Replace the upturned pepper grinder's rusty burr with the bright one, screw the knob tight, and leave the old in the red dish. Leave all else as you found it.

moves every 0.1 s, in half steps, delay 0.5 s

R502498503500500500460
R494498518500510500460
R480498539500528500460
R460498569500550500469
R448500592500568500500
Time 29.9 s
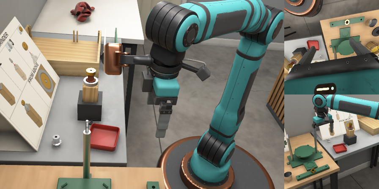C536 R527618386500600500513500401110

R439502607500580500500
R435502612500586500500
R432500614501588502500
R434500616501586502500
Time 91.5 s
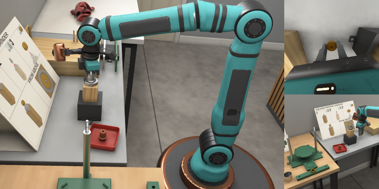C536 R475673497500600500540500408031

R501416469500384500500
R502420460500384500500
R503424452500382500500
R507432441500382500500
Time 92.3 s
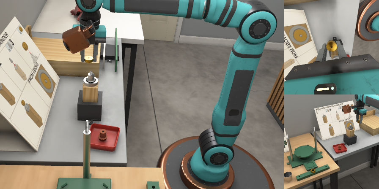C536 R474641489499600500596501527031

R523522439499434498500
R514520466499464498500
hold
hold
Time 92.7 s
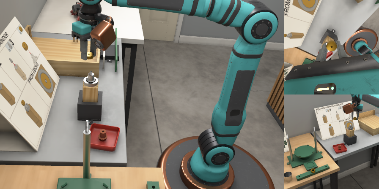C536 R476632476499600500554501584031

hold
R501502502
R501506502
R501512502
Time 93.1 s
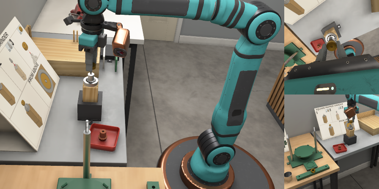C536 R480635465500600500519500598031

R503512500
R503512500
R503512500
R500510500
R502506499
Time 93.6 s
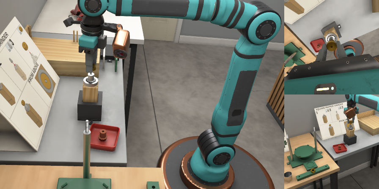C536 R479636465500600500519500598031

hold
R503500500
hold
hold
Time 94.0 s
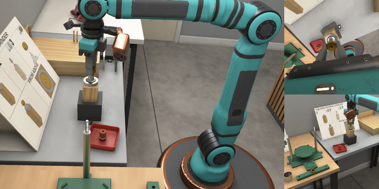C536 R479639465500600500519500598031

R503500500500534500500
R503500500500572500500
R503500500500608500500
R503500500500624500500
R503500500500632500500
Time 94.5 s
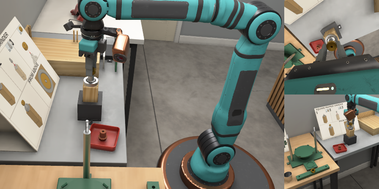C536 R479639465500600500519500598031

R503500500500636500500
R501500502498636501500
R501500502500636500500
R502500499500636500500
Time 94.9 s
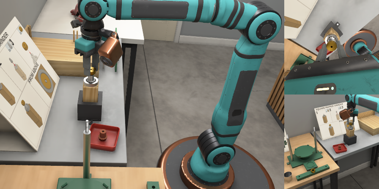C536 R479639465500600500560500580031

R502500499500636500500
R503500500500636500500
R503500500500636500500
R503500500500636500500
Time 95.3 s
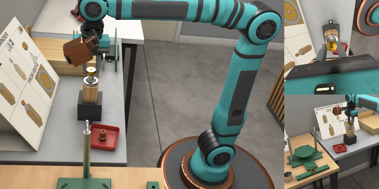C536 R479639465500600500600500500031

R503500500500636500500
R501500502500636500500
R501500502500636500500
R500500500500634500500
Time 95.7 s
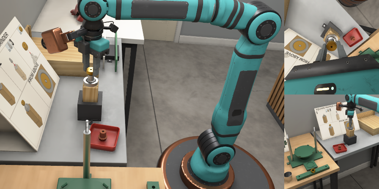C536 R479639465500600500574500433031

R502500499500634500500
R502500499500636500500
R503500500500636500500
R501500502500636500500
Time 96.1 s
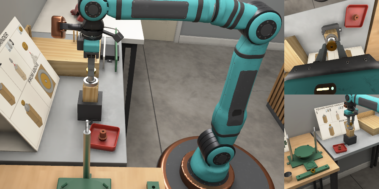C536 R479639465500600500500500400031

R501500502500636500500
R501500502500636500500
R503500500500634500500
R503500500500624500500
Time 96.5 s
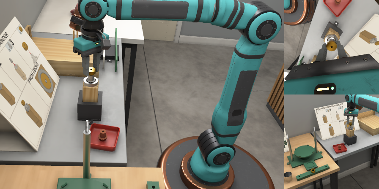C536 R479639465500600500426500433031

R503500500500608500500
R501500502499570498500
R501500502499534498500
R503500500500510500500
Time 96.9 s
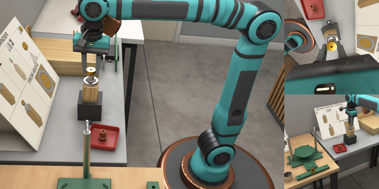C536 R479639465500600500402500520031

hold
hold
hold
R503500500500500500512
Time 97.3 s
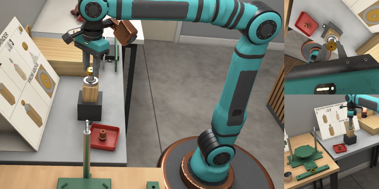C536 R479639465500600500424500564031

hold
hold
hold
R500498500500494500500
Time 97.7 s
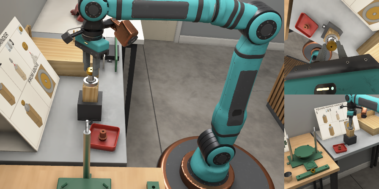C536 R479639465500600500424500565031

R500498500500464500500
R500498500500430500500
R503498500500396500500
R503498500500378500500
R503498500500368500500
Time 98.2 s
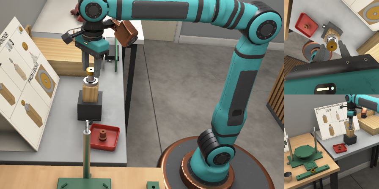C536 R480640465500600500424500565043

R503496500500366500500
R503496500501364502500
R503498500500366503500
R503498500500366503500
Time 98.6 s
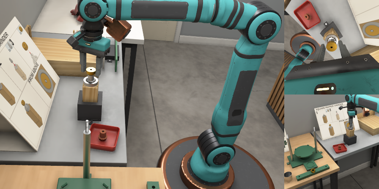C536 R479640465500600500401500516043

R501498502498366501500
R501496502500366500500
R501498502500366500500
R503498500500366503500
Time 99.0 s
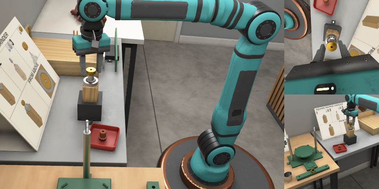C536 R479640465500600500416500446043

R503498500498366501500
R503496500498366501500
R502498499500366500500
R502498499498366501500
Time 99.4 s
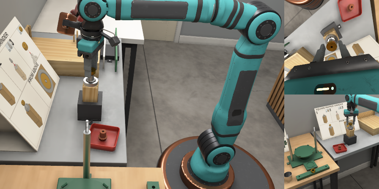C536 R479640465501600500484500401043

R503498500500366500500
R501496502500366500500
R501496502500364500500
R501498502500364500500
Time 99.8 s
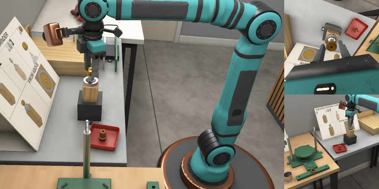C536 R479640465500600500562500422043

R503498500499366498500
R503498500500366500500
R502496499500368500500
R503498500500376500500
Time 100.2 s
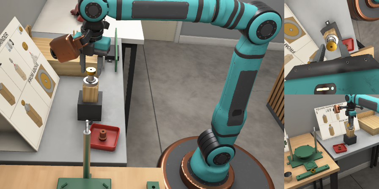C536 R479640465500600500600500494043

R503498500502394499500
R501498502502430499500
hold
hold
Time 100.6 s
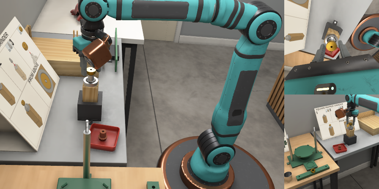C536 R479640465499600500564501577043

hold
hold
R503498500500500500460
R503498500500500500460
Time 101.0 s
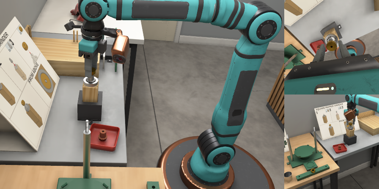C536 R479639465500600500520500598043

R503498500500500500463
hold
R503498500500520500500
R503498500500554500500
R502498499500590500500
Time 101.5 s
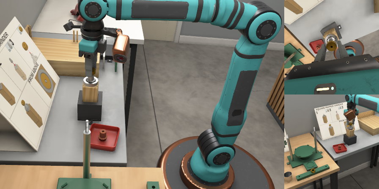C536 R479639465500600500519500598031

R502498499498614501500
R503498500498628501500
R503498500498632501500
R503498500498634501500
R503498500500634500500
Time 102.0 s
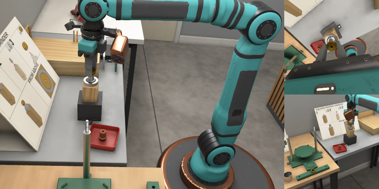C536 R479639465500600500530500595031

R503498500500636500500
R503498500498634501500
R503498500498634501500
R503498500500634500500
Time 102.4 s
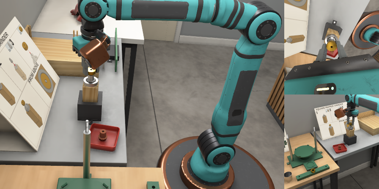C536 R479640465500600500587500549031

R502498499500634500500
R502498499500634500500
R503498500500634500500
R503498500500636500500
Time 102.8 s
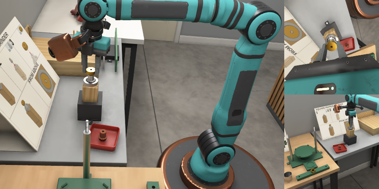C536 R479640465500600500595500468031

R503498500500634500500
R502498499500634500500
R502498499500634500500
R503498500500636500500
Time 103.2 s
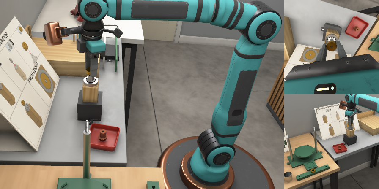C536 R479640465500600500540500409031

R503498500500634500500
R503498500500634500500
R502498499499634498500
R500498500499634498500
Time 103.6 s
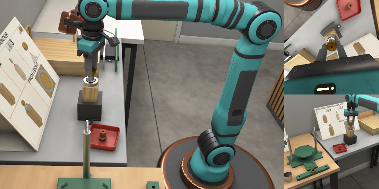C536 R479640465500600500459500409031

R500498500499628498500
R503498500500618500500
R503498500500590500500
R503498500500552500500
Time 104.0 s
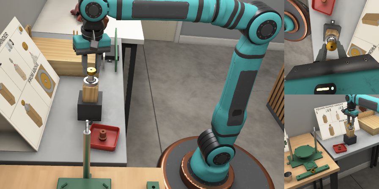C536 R480640465499600500405499469031

hold
hold
hold
R503498500500500500512
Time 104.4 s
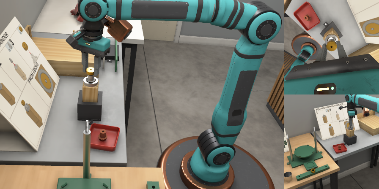C536 R479640465500600500412500547031

hold
hold
hold
R500498500500494500500
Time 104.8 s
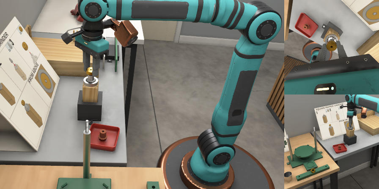C536 R479640465500600500424500566031

R500498500500464500500
R502498499500428500500
R503498500500394500500
R503498500500376500500
R503498500500368500500
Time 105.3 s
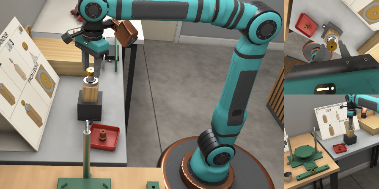C536 R480640465500600500425500566043

R503498500500366500500
R503498500500366503500
R501498502500366503500
R501498502500366503500
